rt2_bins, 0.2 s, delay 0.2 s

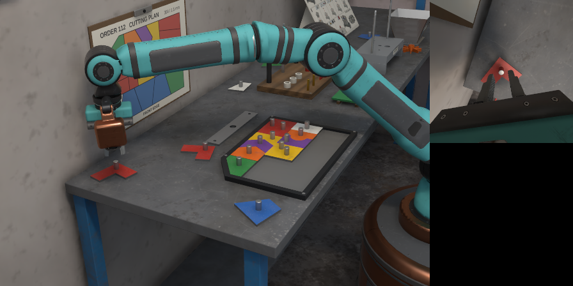R 888 528 839, 0 0 -100, -87 -50 1, 30. Base. Camera 187 1612 1465, 33 -84 -44, -94 -35 -4

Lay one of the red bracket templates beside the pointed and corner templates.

0 128 129 118 128 128 128 186 128 128 128
